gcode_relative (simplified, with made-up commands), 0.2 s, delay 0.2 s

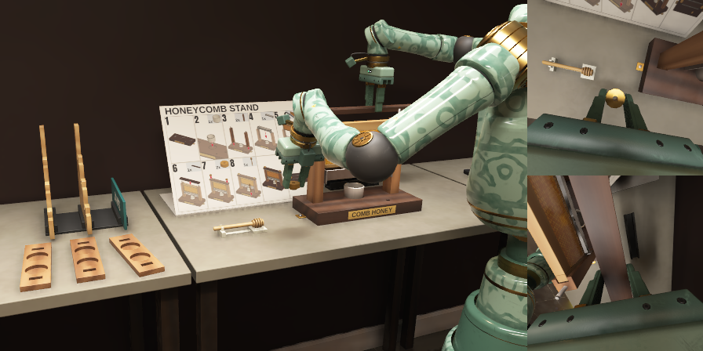R 508 -182 274, 0 0 -100, 87 -49 0, 40. L 506 246 133, 29 -17 -94, -51 -86 0, 31. Base. Camera -179 1292 509, 57 -77 -28, -80 -60 2

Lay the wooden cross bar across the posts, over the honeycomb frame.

T1 G91 G1 X-10.3 Y51.5 Z16.5 A0.0 B0.0 C0.0 S26.9
T2 G91 G1 X0.0 Y0.0 Z0.0 A0.0 B0.0 C0.0 S21.1
